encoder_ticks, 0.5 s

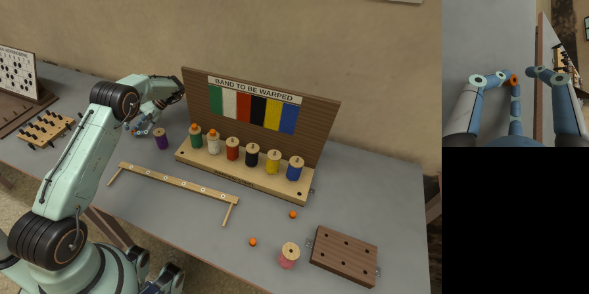R joints -6 51 63 35 101 -84, 446 197 30, -67 51 -55, 31 86 41, 28, tips 0 -17 147, 24 14 146, -17 11 148. Torso joints 192. Base. Camera -62 -487 753, 59 31 -75, 43 -90 -4
1977,2630,2760,2447,3197,1095,28,0,-17,147,24,14,146,-17,11,148,192,0,0,2048

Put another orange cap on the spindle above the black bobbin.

1923,2476,2934,2320,2954,1128,13,0,-13,145,24,14,146,-13,6,146,192,0,0,2048
